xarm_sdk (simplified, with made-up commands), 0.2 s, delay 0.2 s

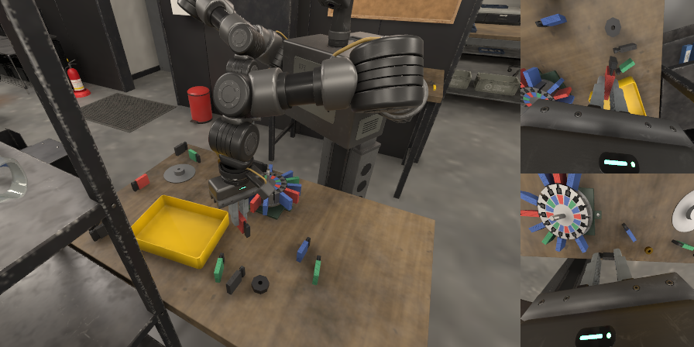R 376 -37 194, 0 1 -100, 69 -72 0, 25. L 565 245 174, 2 0 -100, 100 -3 2, 11. Base. Camera 768 651 641, -43 -67 -60, -83 55 -1
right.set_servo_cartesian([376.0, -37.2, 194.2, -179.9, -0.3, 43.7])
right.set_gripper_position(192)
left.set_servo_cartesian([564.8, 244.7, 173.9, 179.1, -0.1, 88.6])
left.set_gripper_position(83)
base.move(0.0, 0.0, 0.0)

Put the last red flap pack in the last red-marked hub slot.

right.set_servo_cartesian([457.9, -88.5, 173.9, -180.0, 0.0, 38.8])
left.set_servo_cartesian([470.3, 211.3, 196.3, 179.7, 0.0, 71.5])
left.set_gripper_position(0)
